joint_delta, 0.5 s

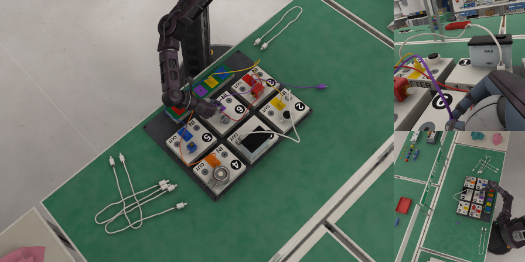R joints -54 28 69 64 123 -76 -36, 59 -535 78, 50 58 -65, 76 -65 0, 0, tips 14 32 103, 14 45 104, 5 37 58, -8 33 52, -17 33 47. Torso joints 734. Base. Camera 148 -1332 1486, -10 43 -90, 99 12 -5

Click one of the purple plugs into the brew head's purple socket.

R516506488471491498482500t501514494i502485494m500500496r500500497l500501497 T499 B500500500
